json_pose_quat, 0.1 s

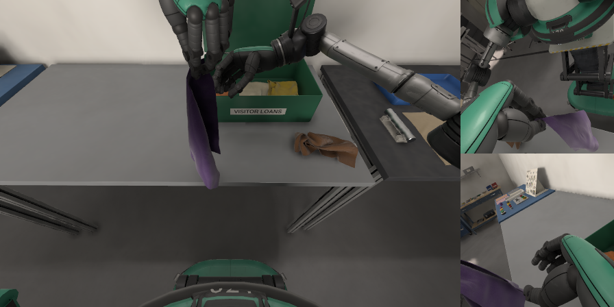R 514 13 228, -64 57 -51, 67 75 -1, 33, tips 16 23 125, 21 71 125, 4 71 125, -13 72 122, -27 74 109. L 411 54 333, 5 4 -100, 74 67 6, 0, tips 14 -42 125, 21 -52 126, 4 -50 126, -13 -47 122, -28 -49 110. Base. Head 0 46. Camera 139 0 474, 59 0 -81, 0 -100 0
{"right": {"position": [0.514, 0.013, 0.228], "rotation": [0.463, -0.312, -0.811, -0.173], "gripper": 0.033, "thumb": [0.016, 0.023, 0.125], "index": [0.021, 0.071, 0.125], "middle": [0.004, 0.071, 0.125], "ring": [-0.013, 0.072, 0.122], "little": [-0.027, 0.074, 0.109]}, "left": {"position": [0.411, 0.054, 0.333], "rotation": [0.014, 0.407, 0.913, 0.026], "gripper": 0.000, "thumb": [0.014, -0.042, 0.125], "index": [0.021, -0.052, 0.126], "middle": [0.004, -0.050, 0.126], "ring": [-0.013, -0.047, 0.122], "little": [-0.028, -0.049, 0.110]}, "base": [0.000, 0.000, 0.000], "head": [0.001, 0.798]}

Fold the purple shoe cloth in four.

{"right": {"position": [0.516, 0.020, 0.229], "rotation": [0.470, -0.306, -0.809, -0.177], "thumb": [0.015, 0.022, 0.125], "index": [0.022, 0.071, 0.125], "ring": [-0.013, 0.071, 0.122]}, "left": {"position": [0.410, 0.052, 0.333], "rotation": [0.015, 0.442, 0.896, 0.025], "thumb": [0.016, -0.058, 0.119], "index": [0.020, -0.042, 0.122], "middle": [0.005, -0.044, 0.123]}, "head": [0.001, 0.796]}
